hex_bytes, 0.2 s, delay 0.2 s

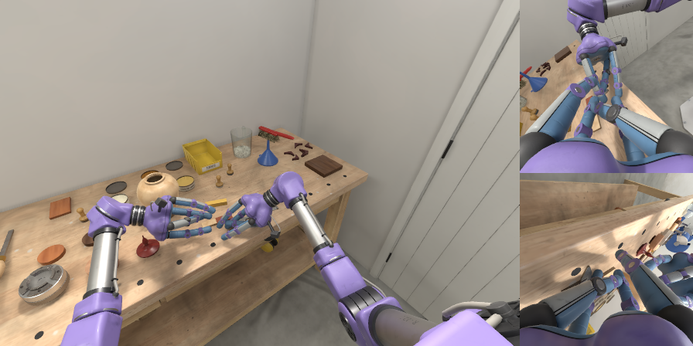R -106 640 553, -75 65 -15, -66 -72 21, 0, tips 0 28 160, 32 5 190, -1 36 190, -30 6 189. L -177 552 517, 90 35 24, 36 -32 -88, 0, tips 0 -28 160, 32 -5 189, -1 -36 191, -32 -4 189. Camera 667, 0 58 82, 100 0 0

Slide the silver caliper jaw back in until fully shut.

73578B732800800800FFF8008008008008008008008008008008008008017FF7FA801800800FFF800800800800800800800800800800800800
